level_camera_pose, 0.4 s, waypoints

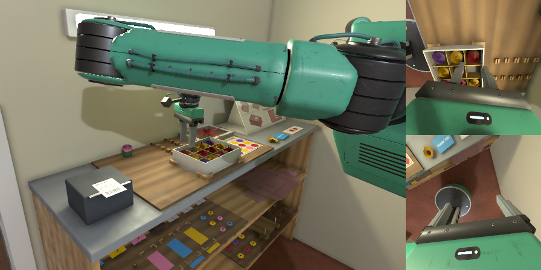R 577 122 1029, 0 100 0, 82 0 57, 110. L -38 307 798, -1 100 0, -58 0 81, 44. Base. Camera 1195, 2 33 94, 100 -4 0
R644530507500600500582500557110 L490577449499600500442500581044 B500500500

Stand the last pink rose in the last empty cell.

L461577454494600500483499599044
